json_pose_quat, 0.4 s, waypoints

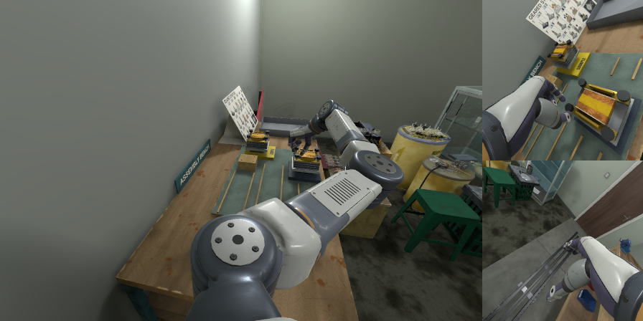R 624 1 274, 0 0 -100, 100 0 0, 96, tips 15 -12 123, 21 106 124, 4 106 125, -13 107 122, -28 104 102. L 390 798 146, -2 2 -100, 61 -79 -3, 12, tips 15 -28 124, 15 -67 125, 6 -43 74, -10 -41 66, -21 -40 59. Base. Head 83 31. Camera 61 89 553, 10 85 -52, 99 -12 0
{"right": {"position": [0.624, 0.001, 0.274], "rotation": [0.000, -0.707, -0.707, 0.000], "gripper": 0.096, "thumb": [0.015, -0.012, 0.123], "index": [0.021, 0.106, 0.124], "middle": [0.004, 0.106, 0.125], "ring": [-0.013, 0.107, 0.122], "little": [-0.028, 0.104, 0.102]}, "left": {"position": [0.390, 0.798, 0.146], "rotation": [0.015, -0.947, -0.320, 0.007], "gripper": 0.012, "thumb": [0.015, -0.028, 0.124], "index": [0.015, -0.067, 0.125], "middle": [0.006, -0.043, 0.074], "ring": [-0.010, -0.041, 0.066], "little": [-0.021, -0.040, 0.059]}, "base": [0.000, 0.000, 0.000], "head": [1.450, 0.549]}

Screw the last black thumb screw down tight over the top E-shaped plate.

{"left": {"position": [0.390, 0.798, 0.133], "gripper": 0.015, "thumb": [0.015, -0.026, 0.124], "index": [0.015, -0.068, 0.126], "middle": [0.006, -0.044, 0.075]}}
